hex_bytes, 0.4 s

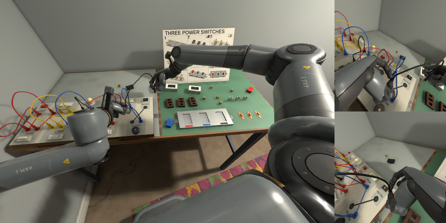R -67 427 499, -43 66 -62, -55 35 76, 0, tips 17 34 107, 25 56 108, 6 45 63, -14 43 57. L -167 388 345, 53 65 54, 81 -21 -55, 0, tips 17 -34 108, 25 -55 108, 6 -45 63, -14 -43 57. Base. Head -20 50. Camera 1337, 0 77 64, 100 0 0

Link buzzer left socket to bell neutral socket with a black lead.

7BF82383C8C087E7D7FFF7FE7DA80B80D81980D80080080080080080063D79796A7F58B1874FE77FE7F28007F38177F9800800800800800800800800800800800
